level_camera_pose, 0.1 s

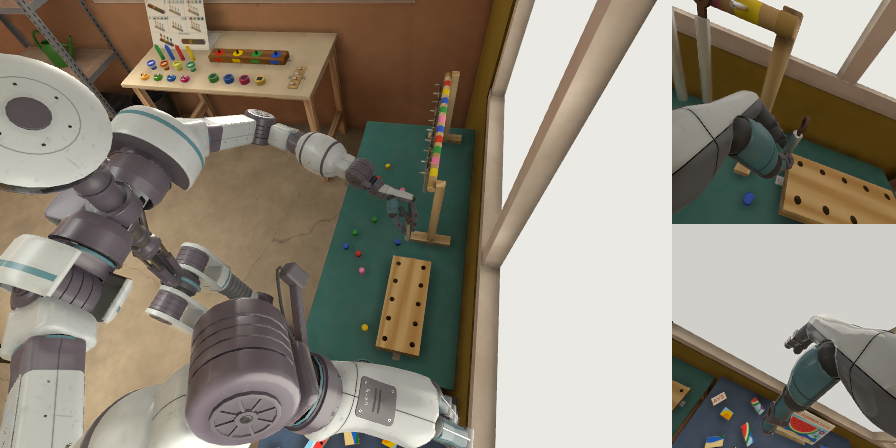R 7 510 49, 0 100 0, 97 0 -26, 119, tips 21 -14 152, 30 130 154, 6 130 155. L 113 1086 670, 16 64 -75, -98 -1 -21, 1, tips 21 -42 153, 25 -73 155, 9 -55 79. Base. Camera 1253, -11 83 54, 99 13 0
R502627262500600500597500474119t500500500i500500500m500500500 L528772417516564425402499479001t500500500i500500500m500500500 B500500500

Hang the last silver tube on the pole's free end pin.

R501627262500600500597500474119 L530768423531565431409500458000t501491497i501510497
